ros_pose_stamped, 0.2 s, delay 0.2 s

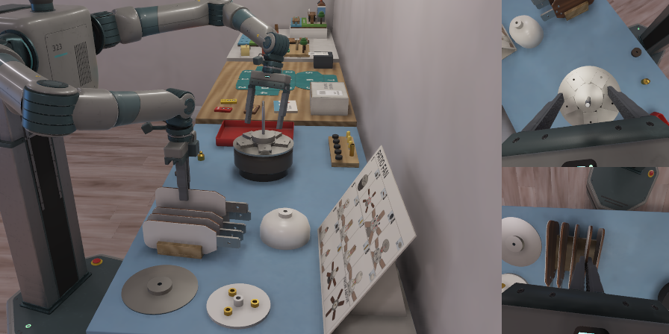R 557 -148 119, 0 0 -100, -16 99 0, 5. L 635 286 183, -5 -33 -94, -99 17 0, 109. Base. Camera 1147 -1210 771, -32 85 -43, 94 34 -1
right_pose: {position: {x: 0.5570, y: -0.1475, z: 0.1193}, orientation: {x: 0.078, y: -0.997, z: 0.000, w: 0.000}}
right_gripper: {position: 0.0049}
left_pose: {position: {x: 0.6346, y: 0.2859, z: 0.1835}, orientation: {x: 0.636, y: -0.753, z: 0.112, w: 0.129}}
left_gripper: {position: 0.1085}
base: {forward: 0.0000, left: 0.0000, turn_left: 0.000}

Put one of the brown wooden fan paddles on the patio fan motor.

right_pose: {position: {x: 0.5401, y: -0.1083, z: 0.2007}, orientation: {x: 0.069, y: -0.987, z: -0.144, w: 0.009}}
right_gripper: {position: 0.0000}
left_pose: {position: {x: 0.6099, y: 0.2345, z: 0.2903}, orientation: {x: 0.793, y: -0.596, z: 0.103, w: 0.079}}
